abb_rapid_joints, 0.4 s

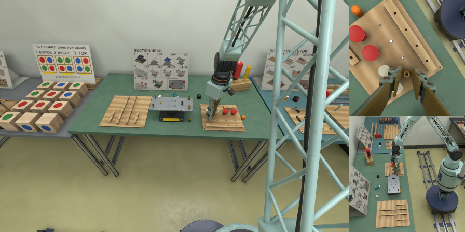R joints -1 36 117 0 28 -46, 698 16 36, -1 0 -100, -74 68 1, 29. Torso joints 52. Camera 60 214 673, 69 3 -72, 5 -100 0
MoveAbsJ [-1.3,35.8,117.1,0.0,27.6,-46.0], vmax, fine, tool0;
g_MoveTo 29.2;
Set_torso [51.9];

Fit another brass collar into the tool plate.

MoveAbsJ [-1.3,35.9,117.2,0.0,27.1,-46.0], vmax, fine, tool0;
g_MoveTo 11.2;
